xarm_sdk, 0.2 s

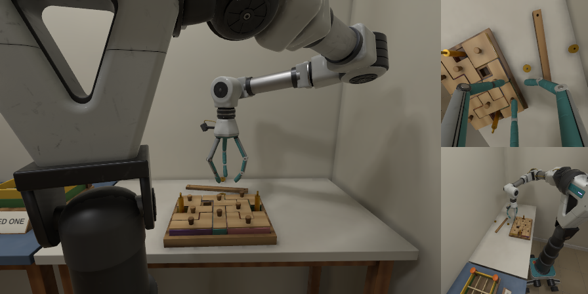R 357 -307 105, 1 -1 -100, 32 -95 1, 52, tips 0 -32 199, 28 16 200, -28 16 199. Base. Camera -301 -80 382, 93 -29 -24, -30 -95 -1
arm.set_servo_cartesian([357.1, -306.9, 104.8, 179.4, -0.4, 18.5])
arm.set_gripper_position(253)
arm.move_thumb(0.0, -32.2, 199.2)
arm.move_index(28.3, 16.1, 199.8)
arm.move_middle(-28.2, 16.0, 199.3)
base.move(0.0, 0.0, 0.0)

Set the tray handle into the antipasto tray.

arm.set_servo_cartesian([428.0, -308.4, 89.4, 179.5, -0.4, 41.5])
arm.set_gripper_position(254)
arm.move_thumb(0.0, -32.3, 199.2)
arm.move_index(28.4, 16.1, 199.8)
arm.move_middle(-28.0, 15.8, 199.3)
base.move(0.1, -0.1, 0.0)
